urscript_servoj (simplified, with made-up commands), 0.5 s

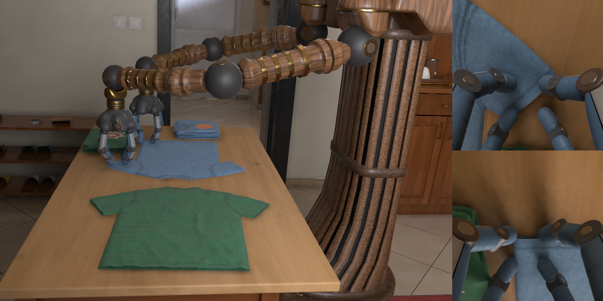R joints 34 77 -94 86 77 -86 -78, 748 -147 20, -1 0 -100, -66 75 0, 44, tips 0 -32 178, 32 0 179, 0 32 179, -32 0 179. L joints 20 77 -89 63 79 -84 -83, 838 98 22, 0 -1 -100, 59 81 0, 45, tips 0 32 179, 32 0 179, 0 -32 179, -32 0 179. Torso joints 248. Base. Camera 661 1616 584, -13 -94 -33, -99 11 5
right: servoj([0.5871, 1.3432, -1.6342, 1.4979, 1.3468, -1.4970, -1.3656])
right: rq_move(198)
right: set_thumb([0.000, -0.032, 0.178])
right: set_index([0.032, 0.000, 0.179])
right: set_middle([0.000, 0.032, 0.179])
right: set_ring([-0.032, 0.000, 0.179])
left: servoj([0.3533, 1.3517, -1.5608, 1.0942, 1.3738, -1.4694, -1.4557])
left: rq_move(196)
left: set_thumb([0.000, 0.032, 0.179])
left: set_index([0.032, 0.000, 0.179])
left: set_middle([0.000, -0.032, 0.179])
left: set_ring([-0.032, 0.000, 0.179])
set_torso([0.248])
set_base([0.000, 0.000, 0.0000])

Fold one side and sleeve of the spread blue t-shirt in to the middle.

right: servoj([0.5856, 1.3375, -1.6374, 1.4915, 1.3424, -1.4933, -1.3690])
right: rq_move(196)
right: set_thumb([0.000, -0.032, 0.179])
right: set_middle([0.000, 0.033, 0.179])
right: set_ring([-0.033, 0.000, 0.179])
left: servoj([0.3491, 1.3447, -1.5619, 1.0835, 1.3697, -1.4640, -1.4612])
left: set_index([0.033, 0.000, 0.179])
left: set_middle([0.000, -0.033, 0.179])
left: set_ring([-0.033, 0.000, 0.179])
